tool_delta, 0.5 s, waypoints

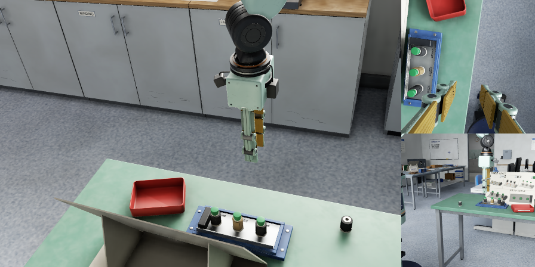R 60 749 859, 1 100 2, 36 -2 93, 51. Camera 921, -7 63 78, 99 11 0

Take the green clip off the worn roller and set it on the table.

R503355525502500500501
